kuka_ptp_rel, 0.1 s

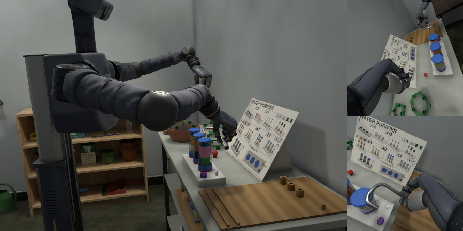R joints 77 38 -87 111 52 -58 74, 528 -24 188, -8 31 -95, 97 23 -1, 4, tips 15 38 124, 23 57 125, 6 56 125, -10 42 56, -22 41 51. L joints 74 83 -60 99 111 -74 -35, 478 402 312, 0 0 -100, -64 77 0, 0, tips 15 -42 124, 23 -51 125, 6 -51 125, -10 -41 60, -21 -41 55. Torso joints 713. Base. Camera 403 -1098 502, -5 98 -20, 100 4 -5

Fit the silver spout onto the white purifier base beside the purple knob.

R: PTP_REL {A1 -0.48, A2 0.13, A3 0.75, A4 -1.51, A5 5.03, A6 2.87, A7 -4.05}
R: GRIP(0.0)
L: PTP_REL {A1 -0.02, A2 0.01, A3 -0.01, A4 -0.04, A5 0.02, A6 0.01, A7 -0.05}
